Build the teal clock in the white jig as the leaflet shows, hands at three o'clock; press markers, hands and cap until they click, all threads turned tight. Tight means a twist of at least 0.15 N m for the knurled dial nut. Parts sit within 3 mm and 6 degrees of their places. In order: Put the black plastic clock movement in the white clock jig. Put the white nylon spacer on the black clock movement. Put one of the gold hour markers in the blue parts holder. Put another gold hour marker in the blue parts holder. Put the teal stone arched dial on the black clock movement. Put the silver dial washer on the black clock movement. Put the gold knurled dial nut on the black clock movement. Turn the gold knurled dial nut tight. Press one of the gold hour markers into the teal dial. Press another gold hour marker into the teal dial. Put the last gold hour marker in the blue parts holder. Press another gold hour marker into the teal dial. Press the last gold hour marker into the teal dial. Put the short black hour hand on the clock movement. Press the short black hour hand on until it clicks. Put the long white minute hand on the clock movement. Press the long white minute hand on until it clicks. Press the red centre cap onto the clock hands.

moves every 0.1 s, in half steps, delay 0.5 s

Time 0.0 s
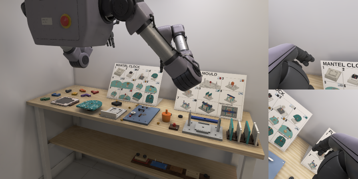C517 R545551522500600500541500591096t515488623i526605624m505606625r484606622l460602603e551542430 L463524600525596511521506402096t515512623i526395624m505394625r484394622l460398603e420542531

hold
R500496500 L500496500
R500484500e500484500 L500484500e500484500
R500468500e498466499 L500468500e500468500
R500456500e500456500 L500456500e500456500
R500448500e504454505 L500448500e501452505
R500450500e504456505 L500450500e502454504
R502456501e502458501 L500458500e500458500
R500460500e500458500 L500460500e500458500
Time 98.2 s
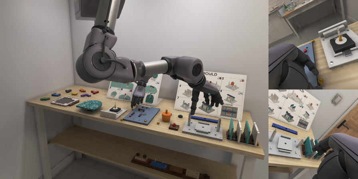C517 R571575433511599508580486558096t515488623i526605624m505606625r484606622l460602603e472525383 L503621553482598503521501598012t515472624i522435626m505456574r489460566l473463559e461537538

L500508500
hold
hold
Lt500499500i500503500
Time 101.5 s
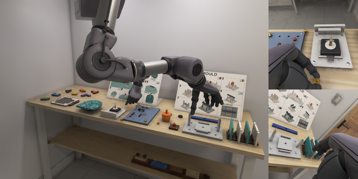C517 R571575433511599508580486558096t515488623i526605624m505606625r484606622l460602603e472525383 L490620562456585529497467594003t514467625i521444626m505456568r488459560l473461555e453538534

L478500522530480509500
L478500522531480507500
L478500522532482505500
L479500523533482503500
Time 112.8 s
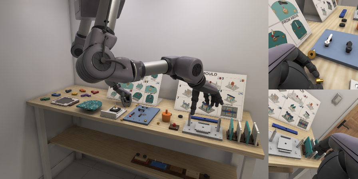C517 R571575433511599508580486558096t515488623i526605624m505606625r484606622l460602603e472525383 L490627569509585447406490468005t517469625i521442626m505457575r489460567l473463560e415529554

Lt499487496i500509497m500500497r500500497
Lm500500497r500500497l500500498
Lm500500497r500500497l500500498
Lm500500497r500500497l500500498
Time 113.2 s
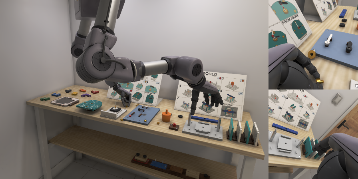C517 R571575433511599508580486558096t515488623i526605624m505606625r484606622l460602603e472525383 L490627569509585447406490468003t517468626i521444625m505456574r489460565l473463559e415529554

Lm500500497r500500497l500500498
L501498498
L501488498m500500497r500499497l500499498
L501476498498498499500t500489497i499507498m500500497l500499498
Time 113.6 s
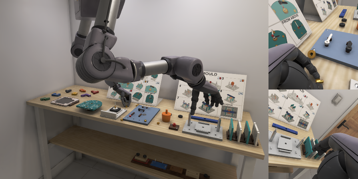C517 R571575433511599508580486558096t515488623i526605624m505606625r484606622l460602603e472525383 L490627569509585447406490468003t517468625i521445625m505456570r489460562l473463556e415529554

L501466498495494501500t502492498i499505498m500499498r500499499
L501468494487488502500t503493498m500499500r500499501l500499500
L502476489479482504500m500500502r500500502l500499501
L501482487475478503500m500500503r500500502l500500502
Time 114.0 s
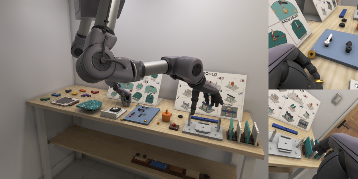C517 R571575433511599508580486558096t515488623i526605624m505606625r484606622l460602603e472525383 L490626568509585447406490468002t514467625i521444626m505456566r488460558l473462554e414528553

L501484487474476505500
L501484487471476506500
L504484486471476506500
L502484485471476506500
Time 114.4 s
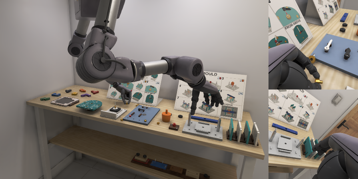C517 R571575433511599508580486558096t515488623i526605624m505606625r484606622l460602603e472525383 L490620567512581443408487463002t515466625i521443626m505456565r488458558l473461553e409526554

L500484484473476507500
L499484486473478507500
L501484487473478507500
L501486487471476506500
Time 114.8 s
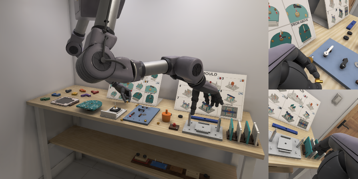C517 R571575433511599508580486558096t515488623i526605624m505606625r484606622l460602603e472525383 L491616564520568430416474451002t515466625i521443626m505456567r488459559l473461554e407525554

L500486484471476506500
L500484484473478507500
L501484482473478507500
L501486482472478509500
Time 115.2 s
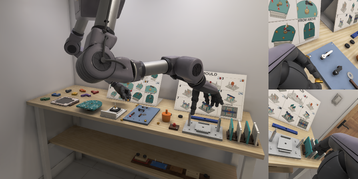C517 R571575433511599508580486558096t515488623i526605624m505606625r484606622l460602603e472525383 L492612560530554421427459445002t515466625i521443626m505456567r488459559l473461554e405523554

L500484484470478508500
L500484484470478508500
L499484483472478509500
L501484482472478509500
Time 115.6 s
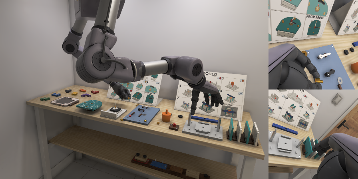C517 R571575433511599508580486558096t515488623i526605624m505606625r484606622l460602603e472525383 L492608557542539418440444443002t515466625i521443626m505456567r488459559l473461554e402522552

L501484482470480508500
L501484482470480508500
L501484482472480509500
L501484482472478509500
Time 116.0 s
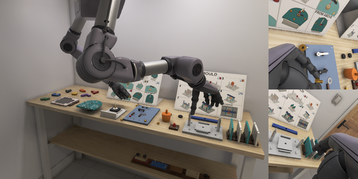C517 R571575433511599508580486558096t515488623i526605624m505606625r484606622l460602603e472525383 L493604553554523419453429448002t515466625i521443626m505456567r488459559l473461554e400521550

L500484481470478508500
L500484481470480508500
L502484480470480508500
L502484480470480508500
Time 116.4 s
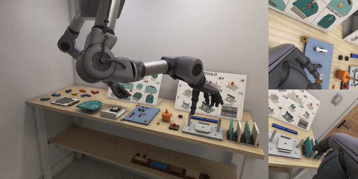C517 R571575433511599508580486558096t515488623i526605624m505606625r484606622l460602603e472525383 L494600550565510425465416459002t515466625i521443626m505456567r488459559l473461554e397520548

L502482480470480508500
L500484481472480509500
L501486479469480509500
L501490482475486506500
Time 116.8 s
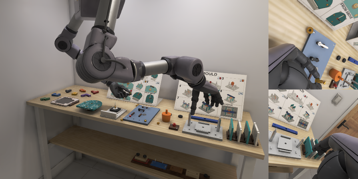C517 R571575433511599508580486558096t515488623i526605624m505606625r484606622l460602603e472525383 L494596546576499435476406474002t515466625i521443626m505456567r488459559l473461554e394518544

L501496494489494503500
L500500500
hold
hold
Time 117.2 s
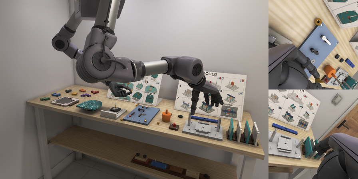C517 R571575433511599508580486558096t515488623i526605624m505606625r484606622l460602603e472525383 L495592542586491449485401493002t515466625i521443626m505456567r488459559l473461554e392517540

L501504491486492503500
L501508482474484508500
L502512478469480509500
L501512479469480509500
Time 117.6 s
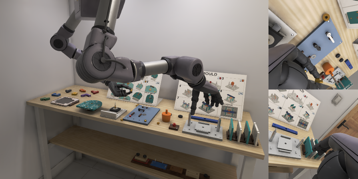C517 R571575433511599508580486558096t515488623i526605624m505606625r484606622l460602603e472525383 L495591541588489454487401500002t515466625i521443626m505456567r488459559l473461554e392517539

L502510480470482508500
L502510480469482509500
L502510480469482509500
L502508480469484509500
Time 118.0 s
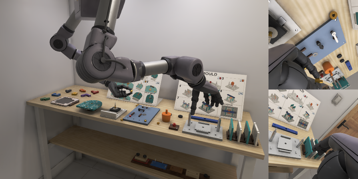C517 R571575433511599508580486558096t515488623i526605624m505606625r484606622l460602603e472525383 L496593538593486465491401515002t515466625i521443626m505456567r488459559l473461554e392518535

L502508480469484509500
L502508480470482508500
L502510480469482509500
L502510480469484509500
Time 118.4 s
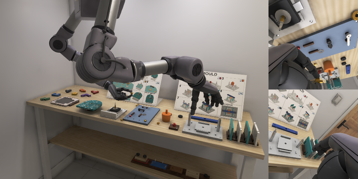C517 R571575433511599508580486558096t515488623i526605624m505606625r484606622l460602603e472525383 L496595535597486482494407536002t515466625i521443626m505456567r488459559l473461554e393519529

L503508479467484508500
L503508479467484508500
L502508480467482508500
L503508483470484508500
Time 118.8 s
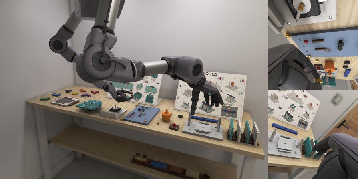C517 R571575433511599508580486558096t515488623i526605624m505606625r484606622l460602603e472525383 L497597531599490498493417556002t515466625i521443626m505456567r488459559l473461554e395520525

L504508481467484508500
L504508481467484508500
L504508481468484506500
L502508480468484506500
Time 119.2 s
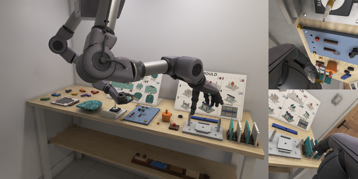C517 R571575433511599508580486558096t515488623i526605624m505606625r484606622l460602603e472525383 L498599527599497512489433573002t515466625i521443626m505456567r488459559l473461554e396520520

L504506481467486508500
L504506481467486508500
L504508481467486508500
L504508481468484506500
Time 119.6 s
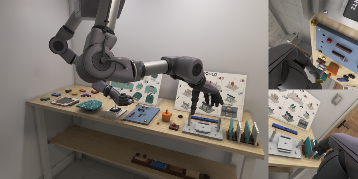C517 R571575433511599508580486558096t515488623i526605624m505606625r484606622l460602603e472525383 L498602523596509525482454587002t515466625i521443626m505456567r488459559l473461554e398521517

L504508481466484505500
L505508484466486505500
L505508484465486507500
L505512484465486507500
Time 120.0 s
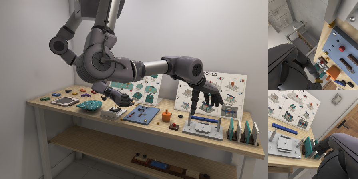C517 R571575433511599508580486558096t515488623i526605624m505606625r484606622l460602603e472525383 L499603520593520531475472593002t515466625i521443626m505456567r488459559l473461554e399521513

L503522483468486506500
L505534484468486506500
L504546486471488506500
L503550490475492503500t502493498i499508497r500500501
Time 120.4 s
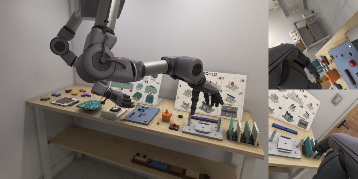C517 R571575433511599508580486558096t515488623i526605624m505606625r484606622l460602603e472525383 L500606516587535535463498593002t515466625i521443626m505456567r488459559l473461554e401522511

L501548494483494501500t503492498i499509497
L500538496492496502500t503491498m500500499r500500499l500500499
L499520497t503490498i499510497m500500498l500499498
Li499509497m500500497r500499498
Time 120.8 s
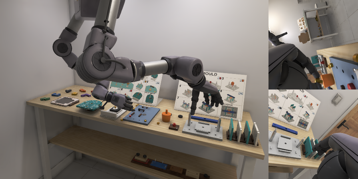C517 R571575433511599508580486558096t515488623i526605624m505606625r484606622l460602603e472525383 L501615512582546534454517587002t515466625i521443626m505456567r488459559l473461554e406525512

L500502500t501493498i500506498m500500499
Lm500500501r500500501l500500501
L500500500
Lm500500502r500501502l500501502
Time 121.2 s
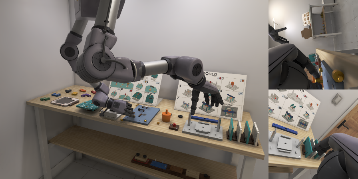C517 R571575433511599508580486558096t515488623i526605624m505606625r484606622l460602603e472525383 L501621512581549534452522585002t517467625i521444626m505456567r488459559l473461553e412529515

L500504500497500501500
L499508502495500504500
L499510502
L500508500
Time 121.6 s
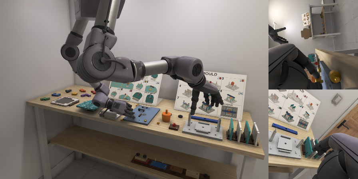C517 R571575433511599508580486558096t515488623i526605624m505606625r484606622l460602603e472525383 L501621512581549533452521585002t516467625i521443626m505456566r488458559l472461554e412529516

hold
hold
L500500500
hold
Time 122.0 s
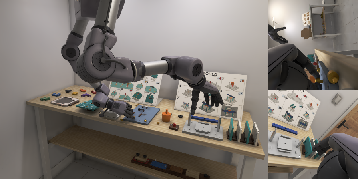C517 R571575433511599508580486558096t515488623i526605624m505606625r484606622l460602603e472525383 L500623512580551532451522585002t516467625i521443626m505456567r488459560l473461555e413530516

Lt501495499i500505498
Lt500498500i500502500
Lt500501500i500499500
hold
Lt500501500i500499500
Lt500501500i500499500
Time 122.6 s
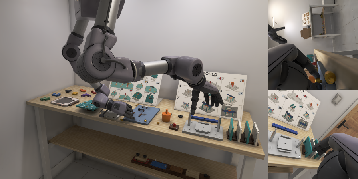C517 R571575433511599508580486558096t515488623i526605624m505606625r484606622l460602603e472525383 L501623512580551532451522584002t516467625i521443626m505456567r488459560l473461555e414530516

Lt500503500i500497500
Lt500507499i500493499m500500502r500501502l500500501
Lt500508499m500501504r500501504l500501503
Lt500507499m500501505r500501504l500501504
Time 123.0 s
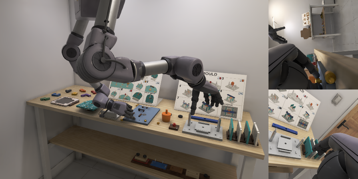C517 R571575433511599508580486558096t515488623i526605624m505606625r484606622l460602603e472525383 L501623512580551532451522585005t516468625i521441626m505456567r488459560l473461555e414530516

Li500499500m500500504r500500503
Lm500500503r500500502l500500502
Lt500501500
Lr500500501
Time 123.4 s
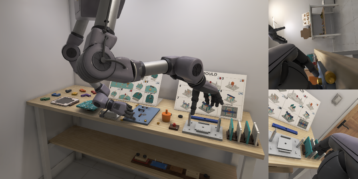C517 R571575433511599508580486558096t515488623i526605624m505606625r484606622l460602603e472525383 L501623512580551532451522585012t515473624i522436625m505456569r489460562l473462556e414530516

Lt500500501
Lt500499501
hold
L500498500t501499500
L500484500t501499500
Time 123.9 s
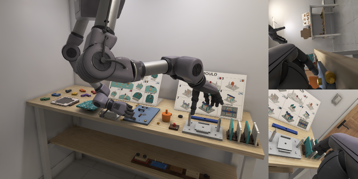C517 R571575433511599508580486558096t515488623i526605624m505606625r484606622l460602603e472525383 L501623512580551532451522585015t514475624i522435625m505457574r489460566l473462559e414530516

L500468500503500499500t500498500
L500454504508504498500t500498500
L501444510516510496500
L502446515525514494500
L501454517530514492500
L503470518534516490500
L502484520534516490500
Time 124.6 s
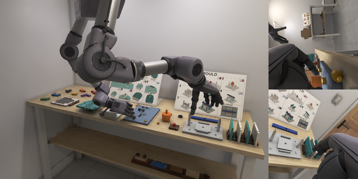C517 R571575433511599508580486558096t515488623i526605624m505606625r484606622l460602603e472525383 L501619512580550533452521585013t515474624i522435625m505457574r489460566l473462559e409527513

L504492521534516490500
L503494518533516492500
L503494518533518492500
L504494521533518492500
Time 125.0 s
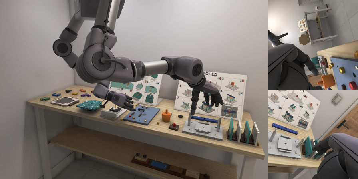C517 R571575433511599508580486558096t515488623i526605624m505606625r484606622l460602603e472525383 L501608515585540533462506592012t515473624i522435625m505457574r489460566l473462559e403523512

L504494521534516490500
L502494520531516491500
L502494520531516491500
L502494520532516489500
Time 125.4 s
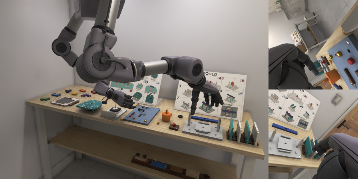C517 R571575433511599508580486558096t515488623i526605624m505606625r484606622l460602603e472525383 L502605519592526530473485595012t515473624i522435625m505457574r489460566l473462559e402523515

L502494520531516491500
L504494521531518491500
L504494521531518491500
L504494521531516491500
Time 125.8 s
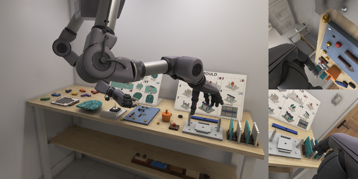C517 R571575433511599508580486558096t515488623i526605624m505606625r484606622l460602603e472525383 L503603523597513522484463591012t515473624i522435625m505457574r489460566l473462559e402524518

L504494521534516490500
L503492523532516489500
L503492523532518489500
L504492524532518489500
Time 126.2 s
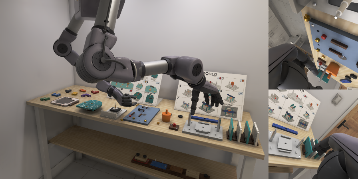C517 R571575433511599508580486558096t515488623i526605624m505606625r484606622l460602603e472525383 L503602527599502511492443582012t515473624i522435625m505457574r489460566l473462559e401524523

L505492522532518489500
L504492521531518491500
L504492521531518491500
L505492522531516491500
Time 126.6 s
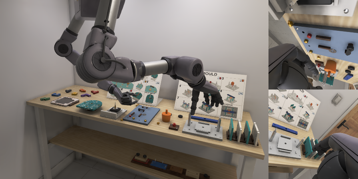C517 R571575433511599508580486558096t515488623i526605624m505606625r484606622l460602603e472525383 L504600532600493498496425566012t515473624i522435625m505457574r489460566l473462559e401524527

L505492522531516491500
L505492522532518489500
L505492522532520489500
L505490522532518489500
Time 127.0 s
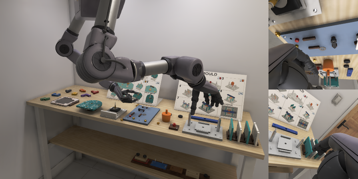C517 R571575433511599508580486558096t515488623i526605624m505606625r484606622l460602603e472525383 L505598536597488481498412547012t515473624i522435625m505457574r489460566l473462559e401525532

L504490521530518490500
L504490521530518490500
L505490522531518491500
L507490523532520489500
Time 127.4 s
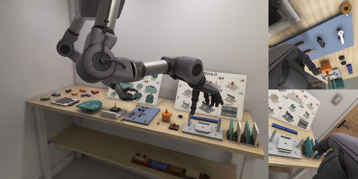C517 R571575433511599508580486558096t515488623i526605624m505606625r484606622l460602603e472525383 L506596540593487465495403525012t515473624i522435625m505457574r489460566l473462559e402525536

L505490522531520491500
L505490519528518491500
L503494511517510494500
hold
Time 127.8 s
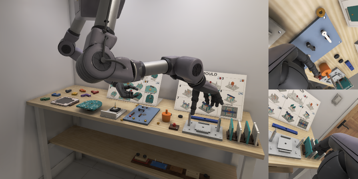C517 R571575433511599508580486558096t515488623i526605624m505606625r484606622l460602603e472525383 L506594544586490450490401503012t515473624i522435625m505457574r489460566l473462559e402524540

hold
hold
L502496508512508496500
L506492517526516492500
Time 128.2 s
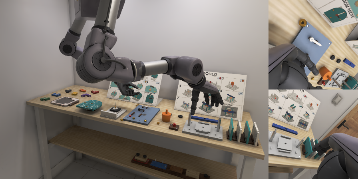C517 R571575433511599508580486558096t515488623i526605624m505606625r484606622l460602603e472525383 L507592548577497437482403483012t515473624i522435625m505457574r489460566l473462559e402524544

L507488523531520491500
L507488520531520491500
L507488520531520491500
L507488520530520490500
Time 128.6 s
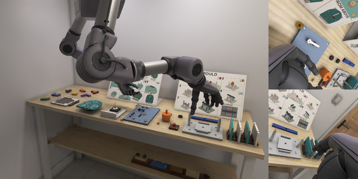C517 R571575433511599508580486558096t515488623i526605624m505606625r484606622l460602603e472525383 L508592549574500433479405477012t515473624i522435625m505457574r489460566l473462559e402524545

L505488519528520491500
L505488519530520492500
L506488517531520491500
L508488519531520491500
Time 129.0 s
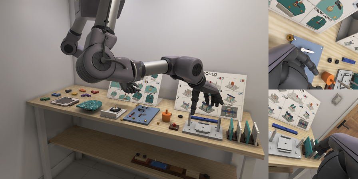C517 R571575433511599508580486558096t515488623i526605624m505606625r484606622l460602603e472525383 L508590553565510425469413462012t515473624i522435625m505457574r489460566l473462559e403523549

L507488520530520492500
L507488520530520492500
L506488517531520491500
L506488517531520491500
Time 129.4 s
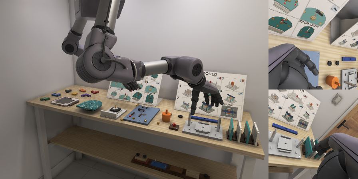C517 R571575433511599508580486558096t515488623i526605624m505606625r484606622l460602603e472525383 L509588557553526419456427448012t515473624i522435625m505457574r489460566l473462559e403523552

L506488517532520494500
L506486517532520494500
L507486516532522494500
L506488517529520494500
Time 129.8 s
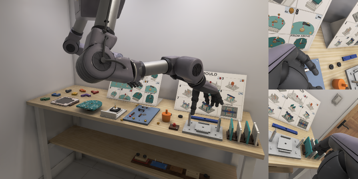C517 R571575433511599508580486558096t515488623i526605624m505606625r484606622l460602603e472525383 L510586561544540419445441441012t515473624i522435625m505457574r489460566l473462559e404522555

L507488516529520494500
L505490515531520495500
L504490516532520494500
L504488516532520494500
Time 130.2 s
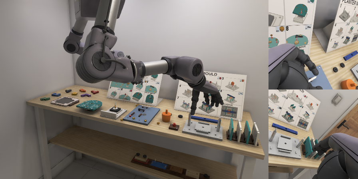C517 R571575433511599508580486558096t515488623i526605624m505606625r484606622l460602603e472525383 L511584565534557425432459439012t515473624i522435625m505457574r489460566l473462559e404522557

L504488516531522495500
L507488516531522495500
L507488516531520495500
L505488515533520496500
